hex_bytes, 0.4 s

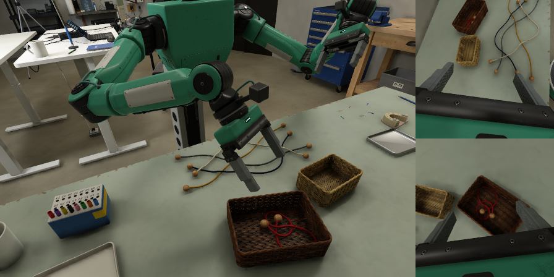R 103 317 337, 50 77 -39, -62 0 -79, 110. L 382 234 692, -45 67 -59, -43 41 80, 110. Camera 501, -3 58 82, 100 6 0

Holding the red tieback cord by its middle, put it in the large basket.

8107FF7B07F681F7FC000800800801800800800000
